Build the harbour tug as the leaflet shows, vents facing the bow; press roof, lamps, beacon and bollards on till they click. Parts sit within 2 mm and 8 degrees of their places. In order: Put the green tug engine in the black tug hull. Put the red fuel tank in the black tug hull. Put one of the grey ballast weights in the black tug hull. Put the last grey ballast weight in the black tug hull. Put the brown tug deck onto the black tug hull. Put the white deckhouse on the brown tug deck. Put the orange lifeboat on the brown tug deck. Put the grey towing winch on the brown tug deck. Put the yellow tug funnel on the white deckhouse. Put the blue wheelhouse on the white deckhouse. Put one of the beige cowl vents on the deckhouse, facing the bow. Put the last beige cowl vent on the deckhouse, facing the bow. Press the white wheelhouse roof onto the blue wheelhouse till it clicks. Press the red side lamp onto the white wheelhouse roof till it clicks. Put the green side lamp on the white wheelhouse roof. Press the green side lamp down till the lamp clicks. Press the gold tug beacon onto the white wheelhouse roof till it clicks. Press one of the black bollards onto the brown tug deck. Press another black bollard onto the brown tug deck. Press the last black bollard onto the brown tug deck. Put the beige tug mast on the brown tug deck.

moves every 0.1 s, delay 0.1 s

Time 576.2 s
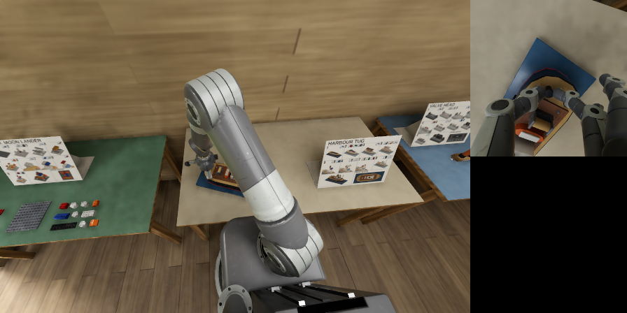C555 R461709370498600507474493596010t500483675i530594676m500517677r470595676e489555324

hold
R501503501
R501502501
R501501500
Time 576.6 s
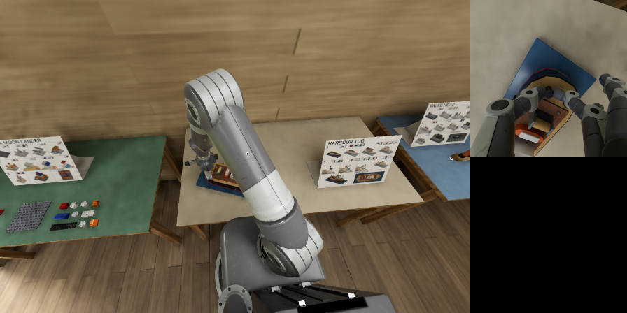C555 R461709370498600506474493596010t500483675i530594676m500517677r470595676e489555324

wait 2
Rt500511496m500482493r500499500
R501501500t500508497m500486495
R501500500t500506498m500489497
R501499500t500505498m500492497
R501498501t500504499i500501500m500493498r500501500
R500497501t500503499i500503499m500494498r500504499
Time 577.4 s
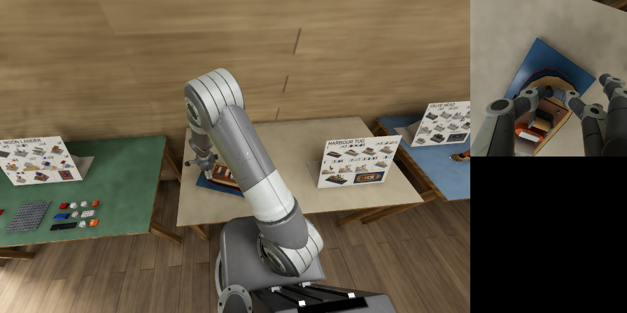C555 R462709370498600507474493596011t500482675i530594676m500517678r470594676e489554323

Ri500506497r500506497
Ri500507496m500495498r500507496
Rt500503499i500508496r500508496
Ri500508496m500496499r500508496
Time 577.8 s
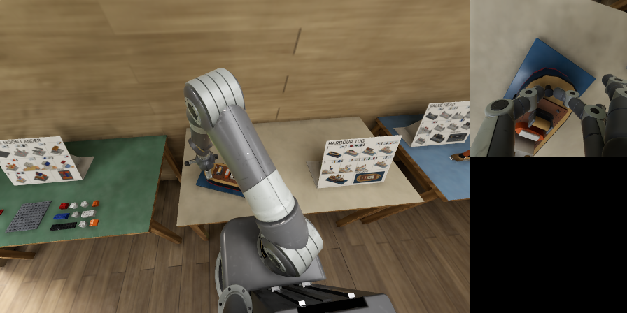C555 R462708370498600506474493596013t500481676i530599674m500517678r470599674e489554323

Rt500502499i500504498m500497499r500504498
R501499500t500501500i500498501m500499500r500498501
Rt500499500i500495502m500501500r500495502
Rt500498500m500502500r500495502
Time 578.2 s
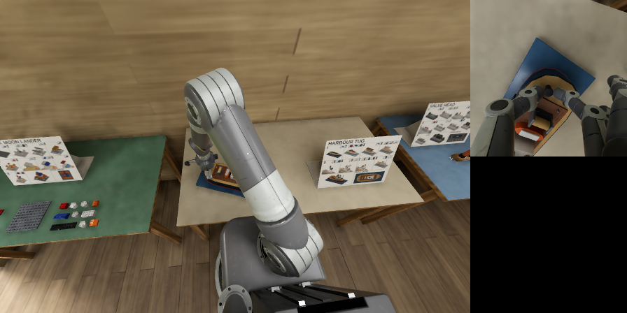C555 R462708370498600507474493596014t500480676i530604671m500518678r470604671e489554323

Rt500497500m500504500
Rt500496500m500505500
Rt500495500i500511494r500511494
R500498499i500517489r500518490
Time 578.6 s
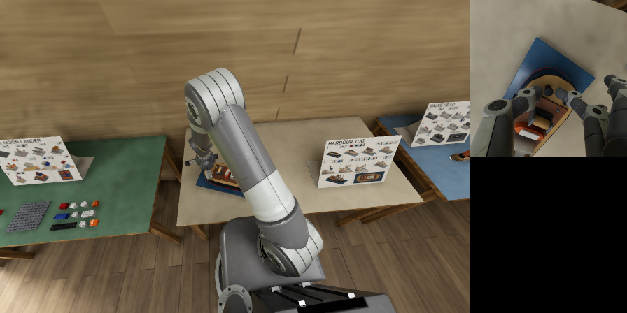C555 R462708370498600507474493596021t500477676i530601673m500522678r470600673e490554323

R500496499i500518488r500518489
R500492500i500512491r500513490
R499488502i500508494
R495484512500496500500i500505496r500505496
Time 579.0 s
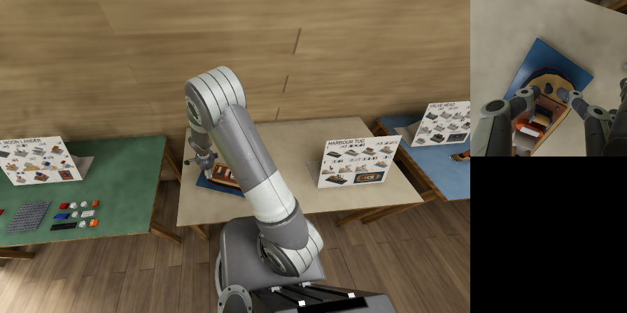C555 R462705370498600507474493596026t500474676i530620661m500524678r470619662e490553322

R490482523500491500500r500503497
R486484532500485500500r500505496
R484487537500478500500i500501499r500503497
R483489538500474500500i500501499
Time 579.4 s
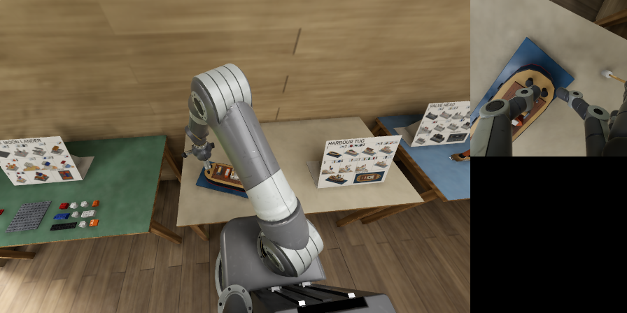C555 R457698381497600506457493590026t500474676i530624658m500524678r470623659e493552324

R483490538501472501500
R484490537501471501500
R484491536501471501500
R484492537500472501500
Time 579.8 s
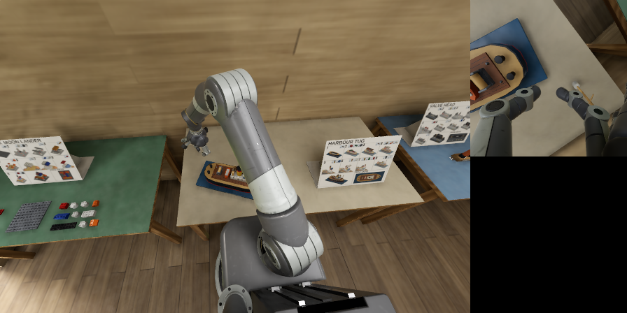C555 R449694398494600505423492563026t500474676i530624657m500524678r470624657e497559333

R483492538500473501500
R483492539501476502500
R484494537501480501500
R487498530501488501500
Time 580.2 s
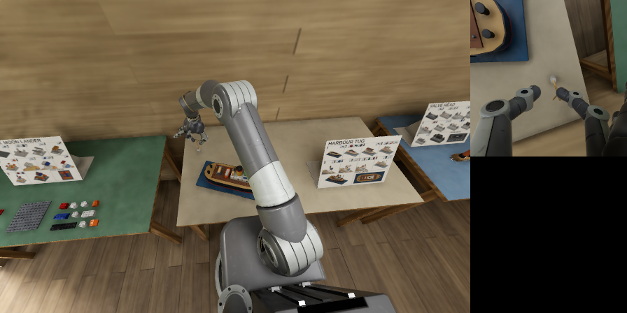C555 R442690414491600502405491528026t500474676i530624657m500524678r470624657e499571343

R490502522500495501500
R495502512
hold
R500500500501500500500
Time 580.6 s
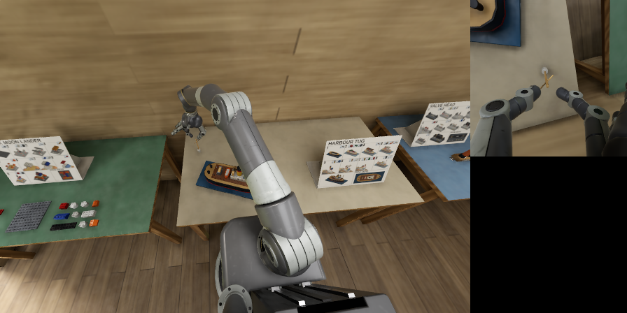C555 R438691422491600501403491521026t500474676i530624657m500524678r470624657e497582348

hold
R499502500
R500511500
R500521500
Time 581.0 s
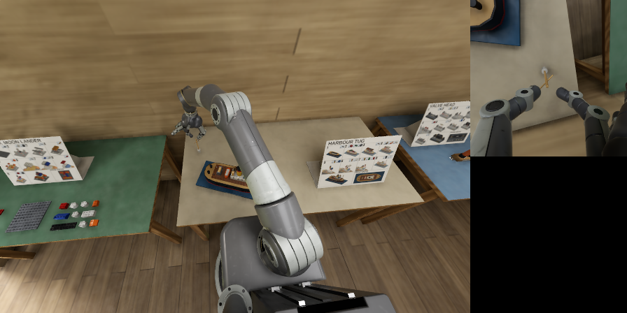C555 R438691423491600502403491520026t500474676i530625657m500524678r470624657e497582348

R500527500501500500500
R499528500
R500527499501501501500
R500526500
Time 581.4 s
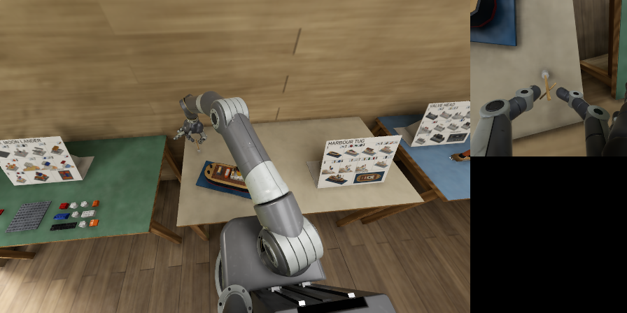C555 R438703423491600502403491521026t500474676i530625657m500524678r470624657e496588350

R501524500
R500523500
R500519500
R500516500
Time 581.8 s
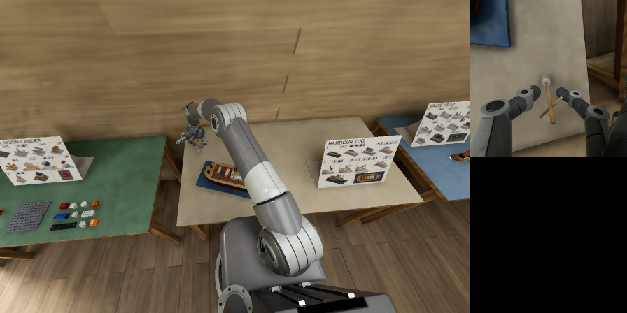C555 R438714422491600502403490521026t500474676i530625657m500524678r470624657e495594351

R500510501
R501507500
hold
hold
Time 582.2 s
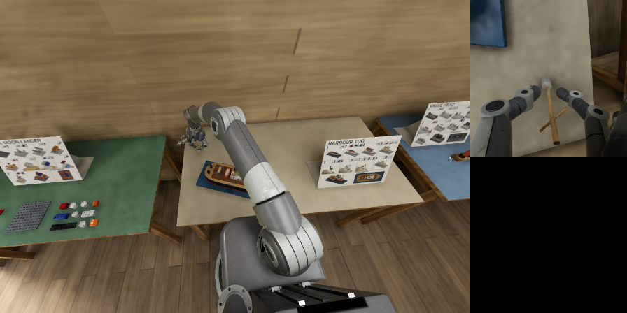C555 R438718423490600503403490521026t500474676i530625657m500524678r470624657e494598352

hold
R500500499
hold
hold
R501499499
